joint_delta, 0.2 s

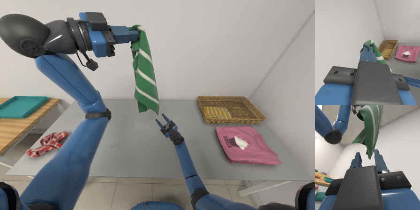R joints -10 8 83 148 -74 -158, 519 -19 1127, 17 55 81, 49 -77 41, 38. L joints 8 71 129 63 -102 -16, 493 75 1546, 60 -80 -5, -69 -47 -55, 3. Torso joints 668. Base. Head 0 42. Camera 114 0 1600, 74 0 -67, 0 -100 0

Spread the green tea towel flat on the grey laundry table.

R490497534497532508500 L500500500500500500498 B500500500 E500501
